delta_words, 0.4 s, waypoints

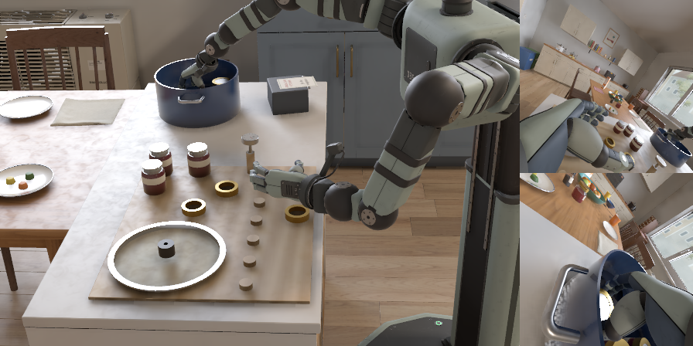R -238 909 2077, 0 100 3, -81 -2 59, 52, tips 12 5 104, 20 69 105, 5 70 106, -8 36 46. L 0 740 1332, -11 14 98, 99 0 11, 70, tips 13 2 104, 18 -81 105, 3 -81 105, -11 -82 102. Base. Camera 1792, -2 49 87, 100 5 0

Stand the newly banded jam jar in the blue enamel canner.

R right 1 up 5 open 15t500492500i500510500m500510500r500499504 L open 1t500500500i500500500m500500500 B500500500
